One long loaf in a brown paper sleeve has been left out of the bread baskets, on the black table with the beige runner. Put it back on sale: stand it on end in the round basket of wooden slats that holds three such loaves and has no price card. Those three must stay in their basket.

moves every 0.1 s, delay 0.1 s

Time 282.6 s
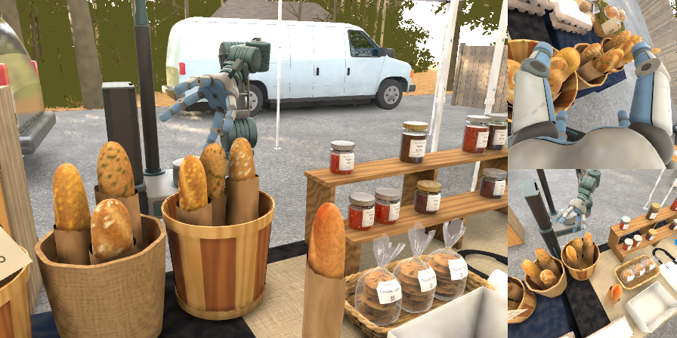C517 R464539473456553427413496549161t500407658i593500658m500593658r407500658e482503587

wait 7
R500497500
R500490500e500491500
R500482500e500482500
R500477500e500477500
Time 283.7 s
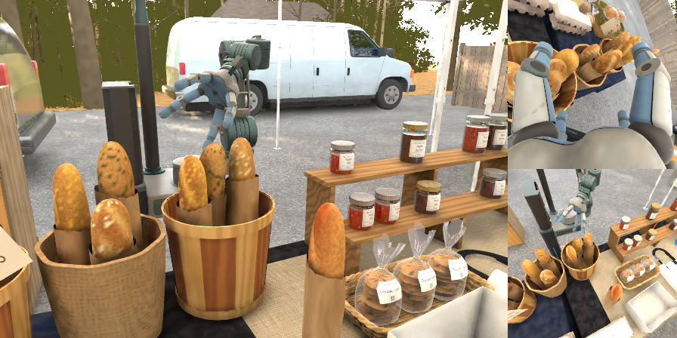C517 R464535473456553427413496549161t500407658i593500658m500593658r407500658e482500587

R500477500e500478500
R500480500e500479500
R500487500e500482500
hold
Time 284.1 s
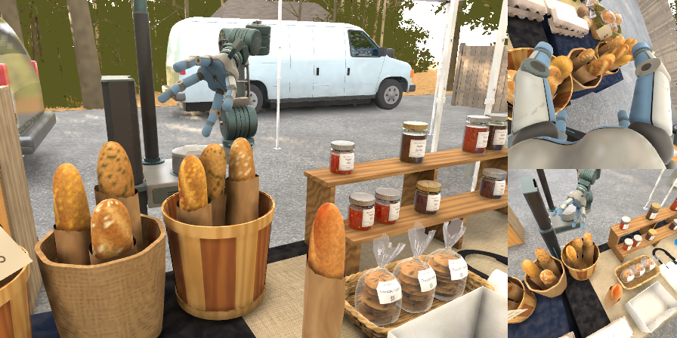C517 R464527473456553427413496549161t500407658i593500658m500593658r407500658e482491587

hold
hold
hold
hold
R506495493501497500500t500509500i491500500m500491500r509500500
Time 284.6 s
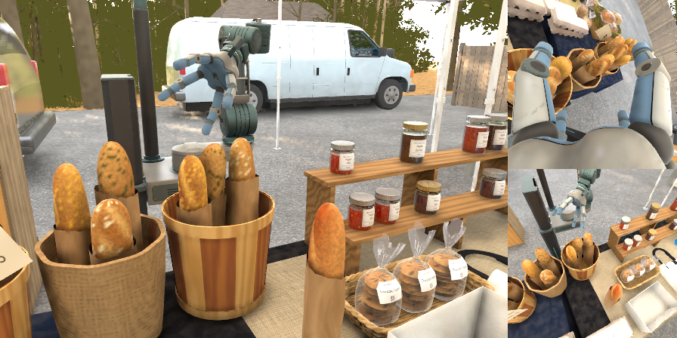C517 R464527473456553427413496549161t500407658i593500658m500593658r407500658e482490587

R512490486502494499500t500512500i488500500m500488500r512500500
R519486477502491499500t500511500i489500500m500489500r511500500
R526484471503489498500t500505501i491500502m500491502r509500502
R530486467504487498500t500502500i498500500m500498500r502500500
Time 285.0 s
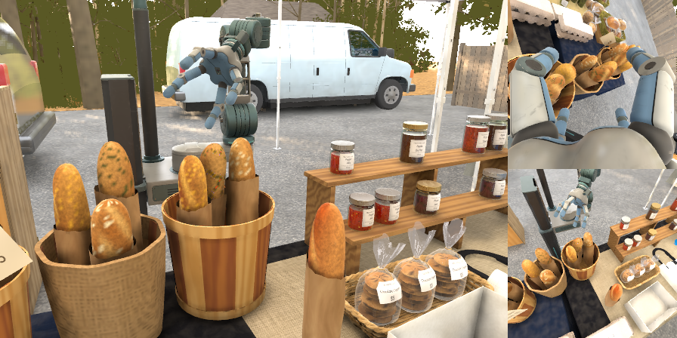C517 R471522466464555425409496540144t500419658i582500658m500582658r418500658e484490581

R532489464503486498500t500508501i489500502m500489502r511500502
R533494463503487498500t500500499i501500498m500501498r499500498
R534499463503488498500t500506501i490500501m500490501r510500501
R534506462503489499500t500496499i505500498m500505498r495500498
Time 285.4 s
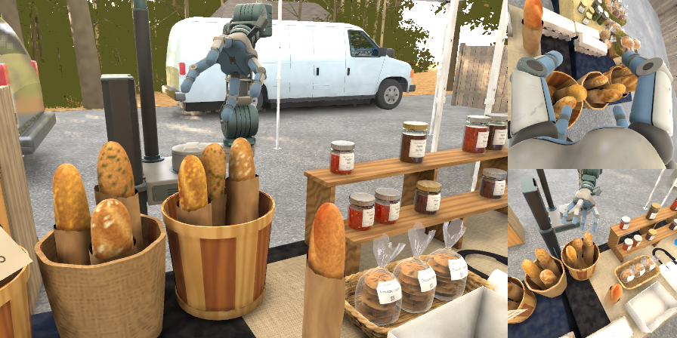C517 R483519453478560423403496525132t500424659i575500659m500575659r425500659e486490571

R532512463502490499500
R532517465501491498500
R531521466501492498500
R529525468501493499500
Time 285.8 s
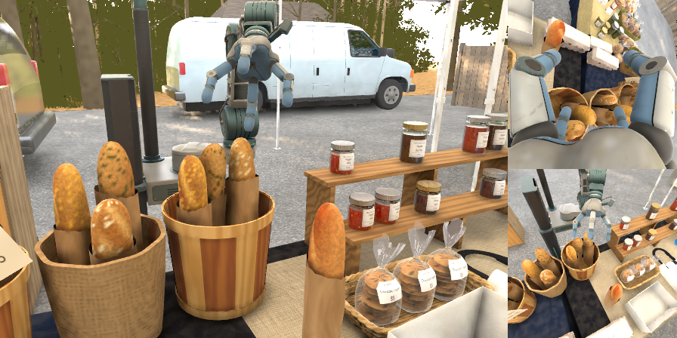C517 R499524436491563423400498509140t500420658i579500657m500579657r421500657e491492553

R528529469501494499500
R528531470501495499500
R528531470501495499500
R528531469501495499500
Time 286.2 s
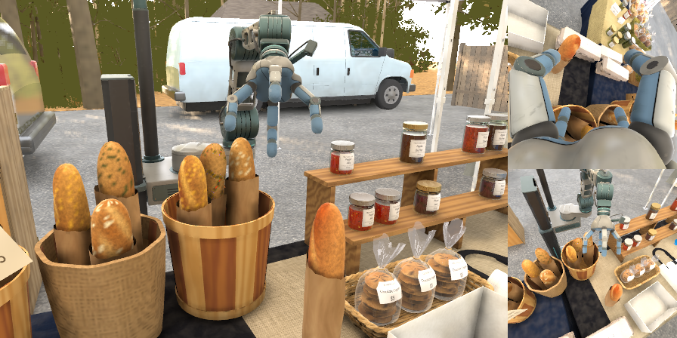C517 R511536422498565424400498501141t500420658i580500657m500580657r420500657e495496539

R527531470500495499500
R526530472500496499500
R524527474500496499500
R519522479500496499500
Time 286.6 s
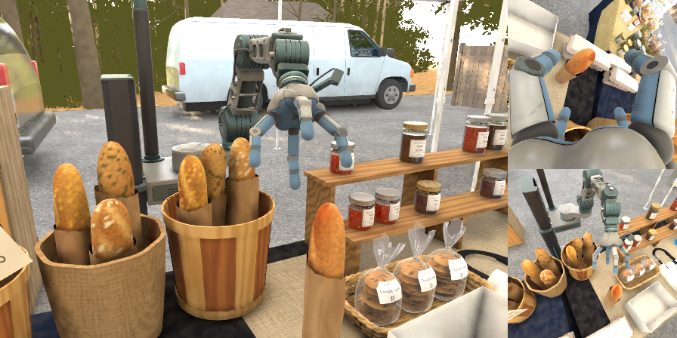C517 R521548411503566425400499495141t500420658i580500657m500580657r420500657e499501528

R513516485
R507507493500499499500
hold
hold
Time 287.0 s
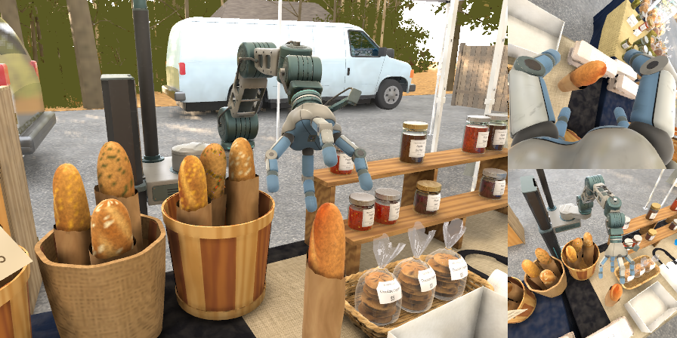C517 R528555405506567426400500492141t500420658i580500657m500580657r420500657e501506521

R499500500
R500502499
R500508496
R500514492
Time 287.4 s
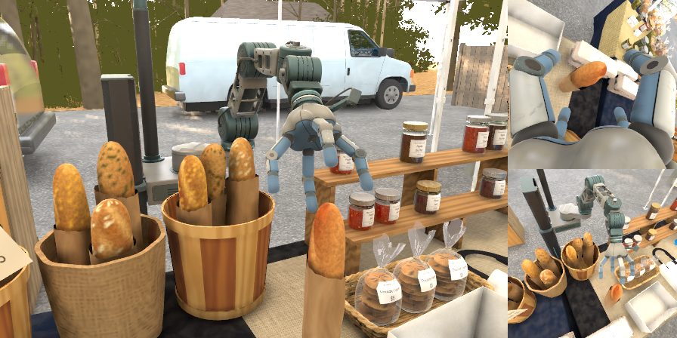C517 R528555404506567426400500492141t500420658i580500657m500580657r420500657e501506521

R501521487
R502524485500499500500
R502526485
R501524486
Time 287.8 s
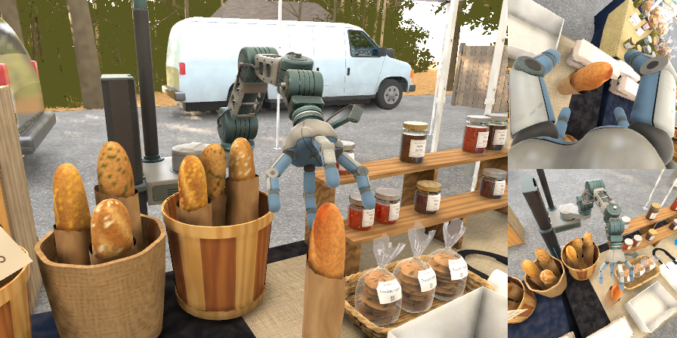C517 R528563400507567426400500491141t500420658i580500657m500580657r420500657e502509515

R501521488
R501516490
R500509494
R500503498
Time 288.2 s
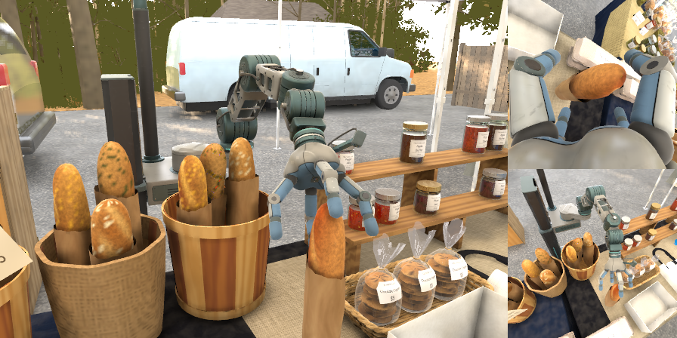C517 R529572394507567426400500491141t500420658i580500657m500580657r420500657e502514509

hold
hold
R500506496t500506500i493500500m500493500r507500500
R500512493t500512500i487500500m500487500r513500500
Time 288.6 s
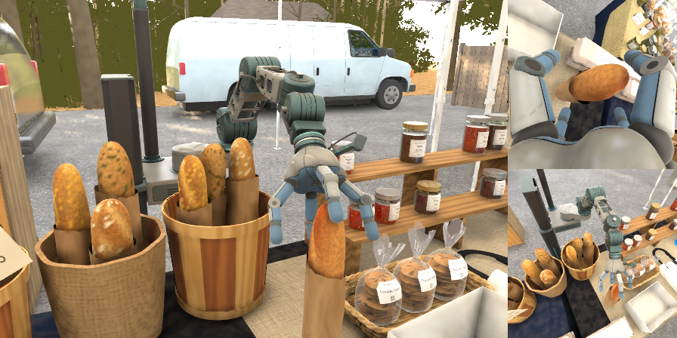C517 R529573393507567426400500491141t500420658i580500657m500580657r420500657e503515508

R500514492t500512500i487500500m500487500r513500500
R501510494t500512500i488500500m500488500r512500500
R501505497t500512500i488500500m500488500r512500500
Rt500512500i488500500m500488500r512500500
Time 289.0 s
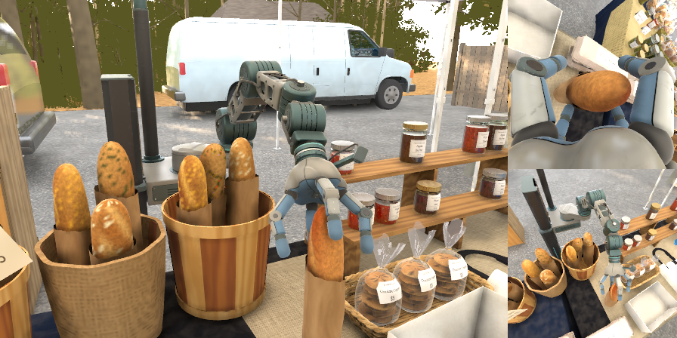C517 R529578391507567426400500491114t500433658i567500657m500567657r433500657e503518506

Rt500512500i488500500m500488500r512500500
Rt500512500i488500500m500488500r512500500
Rt500512500i488500500m500488500r512500500
Rt500512500i488500500m500488500r512500500
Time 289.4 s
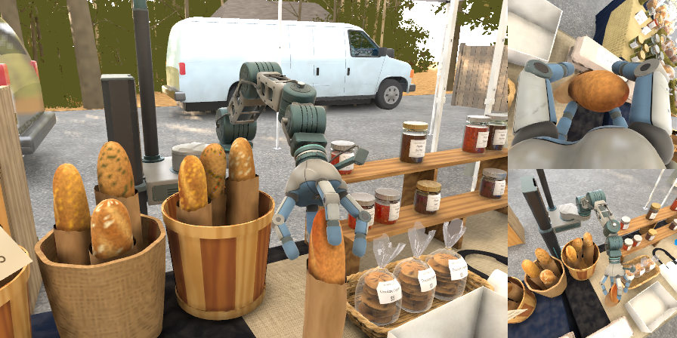C517 R529578390507567426400500491085t500449658i555500657m500553657r444500658e503518505

Rt500513500i488500500m500488500r512500500
Rt500513500i488500500m500488500r512500500
Rt500513500i500500499m500488500r513500500
Rt500513500i502500499m500488500r501500499
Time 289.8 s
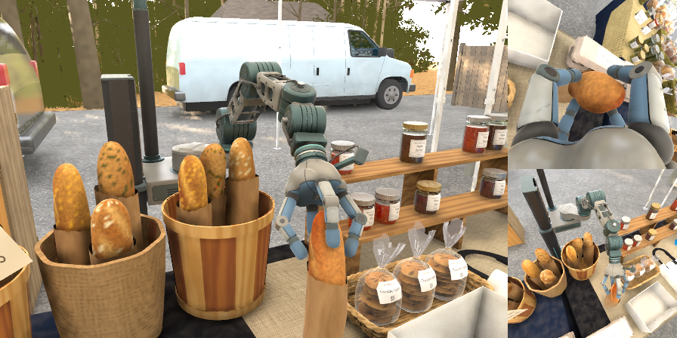C517 R529578390507567426400500491052t500466658i545500658m500537658r454500658e503518505

Rt500507499m500487500
R500499500t500503499m500493499
R500491500t500505498i497500500m500496498r506500499
R500480500t500509497i492500499m500492496r512500498
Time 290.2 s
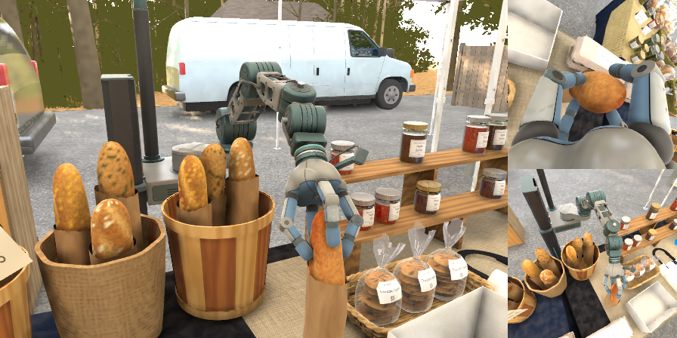C517 R529578390507567426400500491041t500471659i550500658m500531659r451500658e503518505

R499468501i490500499m500490496r513500498
R498459502
R495451508499499500500r511500498
R491449515t500507498
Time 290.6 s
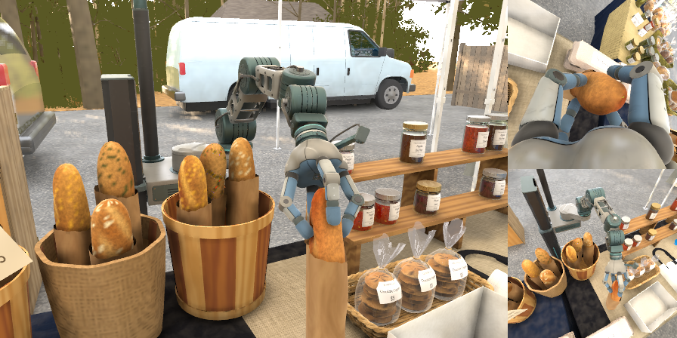C517 R528564391507567426400500491037t500474658i546500657m500530658r455500658e501512508

R487450521500498500500
R484453524500497500500r510500498
R483454525500497500500i494500499m500490497r510500498
R483454525500497500500t500507497
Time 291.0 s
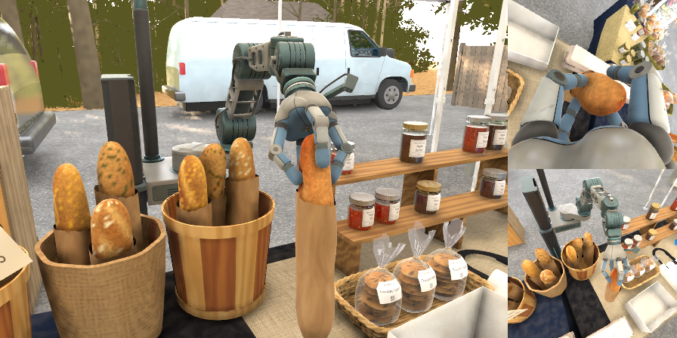C517 R523546399509567426401500488036t500475658i546500657m500530658r456500658e497505516

R483454525500497500500i493500498
R482455525500497500500m500490496
R482455526500497500500r510500498
R482456526500497500500i495500499
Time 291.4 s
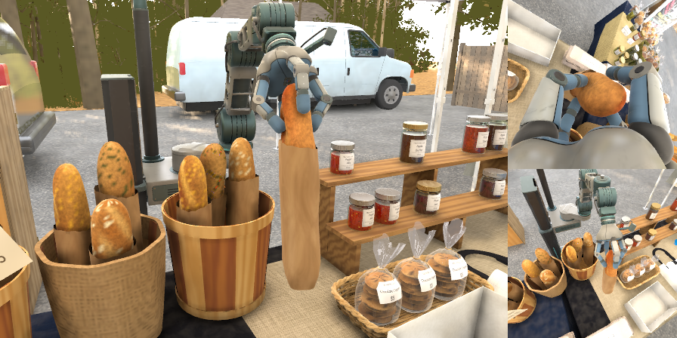C517 R516527409512567426401500483035t500476658i544500657m500530658r457500658e491498526

R481462528500497500500
R481470529500497500500
R481479530501497500500
R482486530
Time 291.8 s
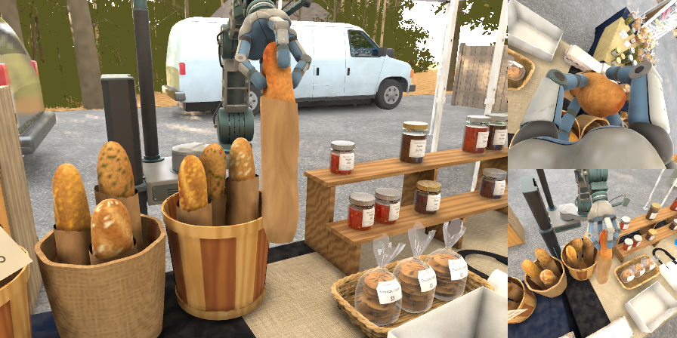C517 R508510423516566427402500478034t500476657i544500657m500529658r457500658e485492538

R482492530500498500500
R482496531500498500500
R482498531
R482499531501499500500
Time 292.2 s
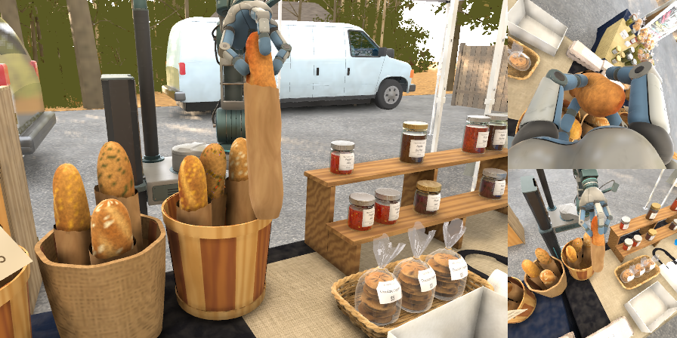C517 R500507436518567428403499476034t500476657i544500657m500529658r457500658e482490551

R483500530501498500500e503501523
R483500529
R487500524
R491500516500499500500
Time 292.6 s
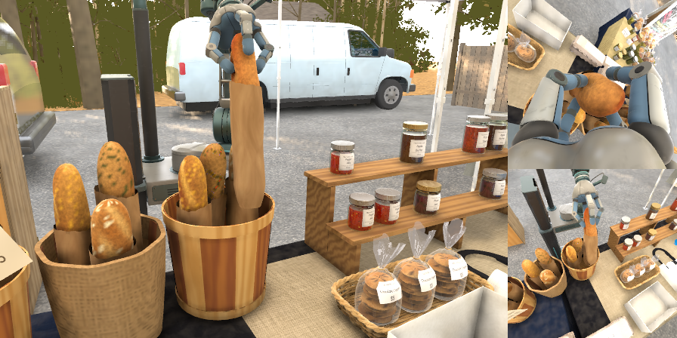C517 R494507447519567428403500474034t500476657i544500657m500529658r457500658e483490558

R495500507
hold
hold
hold
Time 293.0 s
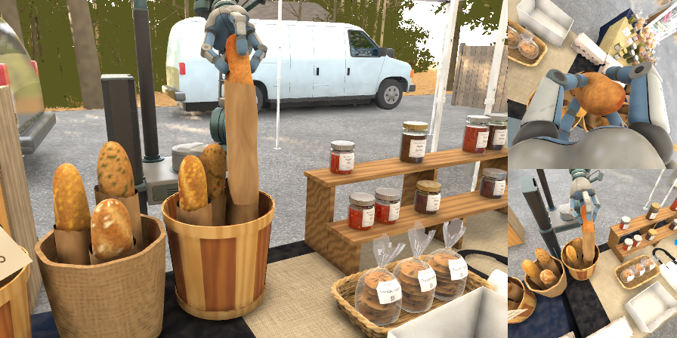C517 R491507451520567428404500473034t500476657i544500657m500529658r457500658e484491560

hold
R500499501
hold
hold
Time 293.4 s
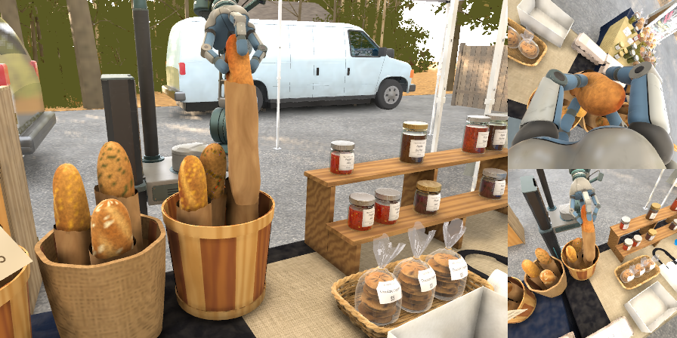C517 R491507451520567428404500473034t500476657i544500657m500529658r457500658e484491560

hold
hold
hold
hold
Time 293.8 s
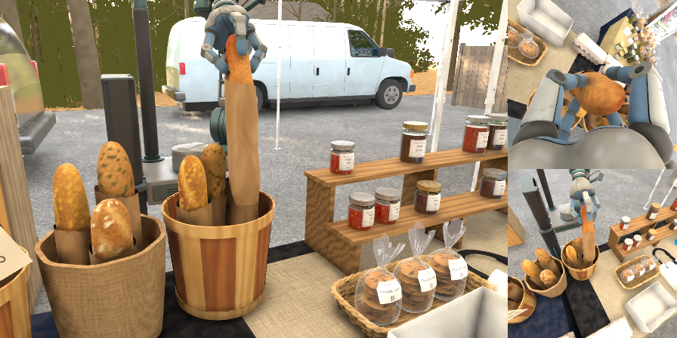C517 R491507451520567428404500473034t500476657i544500657m500529658r457500658e484491560

hold
hold
hold
hold
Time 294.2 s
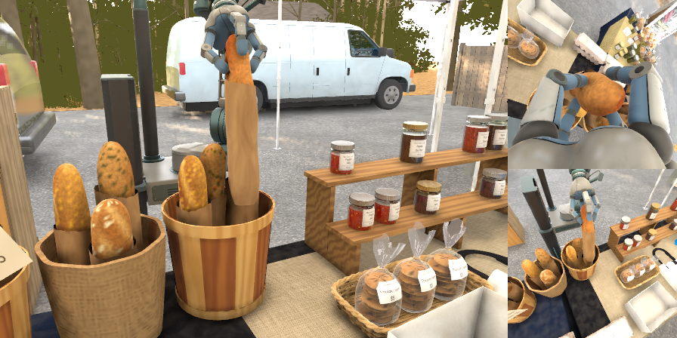C517 R491507451520567428404500473034t500476657i544500657m500529658r457500658e484491560

hold
hold
R499500498502500501500
R498500495504501502500
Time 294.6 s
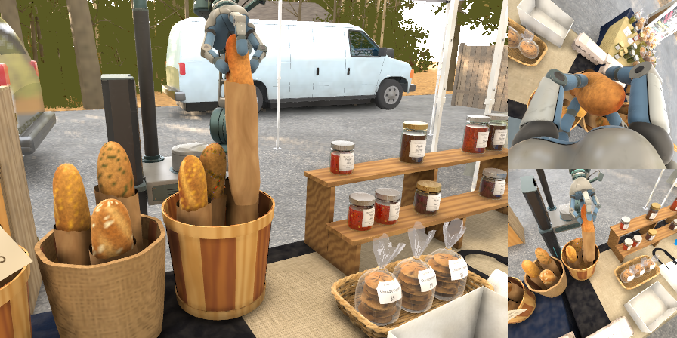C517 R491507451520567428404500473034t500476657i544500657m500529658r457500658e484491560

R498501493505501502500
R498502493506501502500
R498503492506502503500
R499505491506502503500
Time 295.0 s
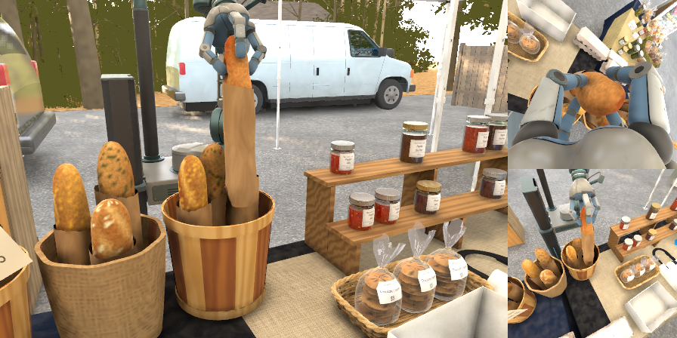C517 R490508449517573433403499474034t500476657i544500657m500529658r457500658e482490554

R501509491507501503500
R501514489508502504500
R503524486510502505500
R507533486512502506500
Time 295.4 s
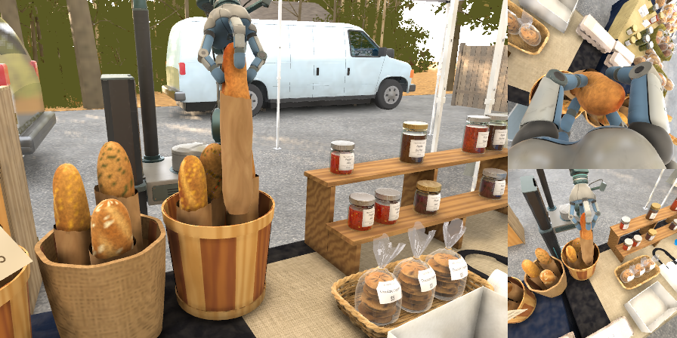C517 R490513444511580441403496477034t500476657i544500657m500529658r457500658e481490546

R506539487512503506500
R503541489512503506500
R501542492512503506500
R499543493512503506500
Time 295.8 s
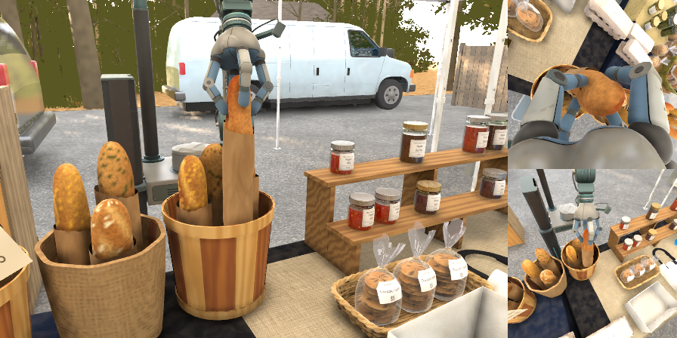C517 R492529439503590457403493479034t500476657i543500657m500529658r457500658e486494535

R498544495511503506500
R498544497510502505500
R498544498508502504500
R498542497507502504500
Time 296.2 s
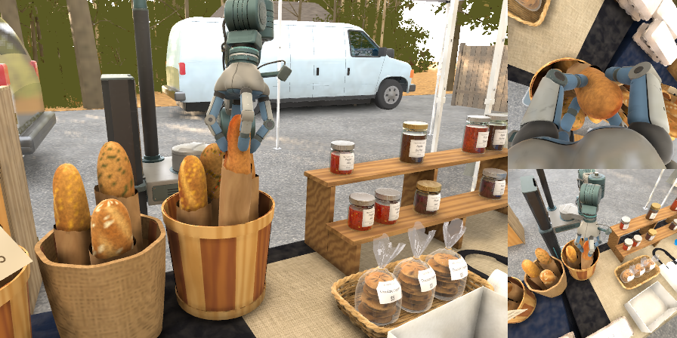C517 R492547437495596472402489481034t500476657i542500656m500529658r459500657e490499524

R499537498506501503500
R499533498505501503500
R499527499504501502500
R500523499503501502500
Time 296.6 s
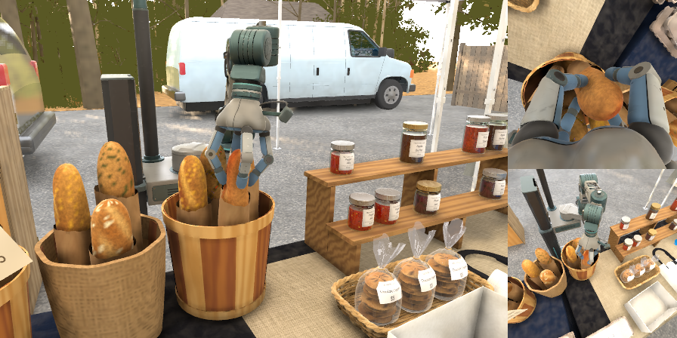C517 R491565436489598482403486482034t500477657i542500656m500529658r461500657e493504517

R500519498503501501500
R501515500503500501500
R500510499
R500505499
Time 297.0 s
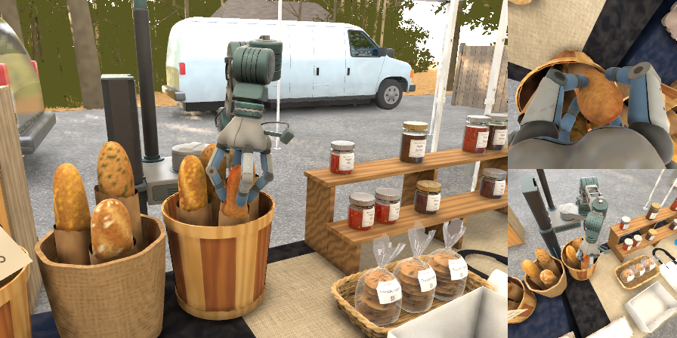C517 R491572436487598487403485482033t500477657i541500656m500529657r461500657e493506514

hold
hold
hold
hold
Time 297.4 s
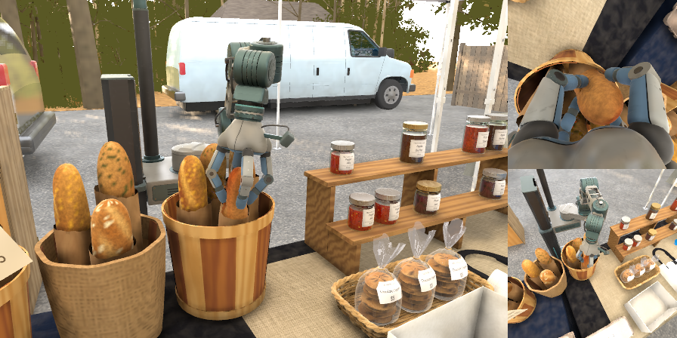C517 R491573436487598487403485482032t500477657i541500656m500529657r461500657e493506514

R500499500
hold
R500501499
hold
